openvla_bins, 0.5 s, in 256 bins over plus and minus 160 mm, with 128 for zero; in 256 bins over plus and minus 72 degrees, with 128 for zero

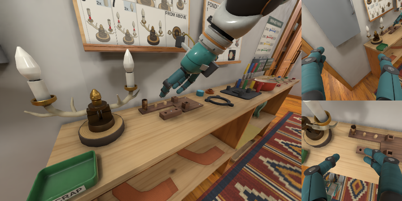R 67 -33 324, -41 57 72, 72 -29 64, 59, tips 0 -39 145, 12 38 147, -12 37 146. L -416 30 -268, -6 -22 97, 91 38 14, 126, tips 0 75 145, 12 -74 147, -12 -74 147. Base. Head -29 25. Camera 1071, 0 -91 -42

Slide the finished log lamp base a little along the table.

done
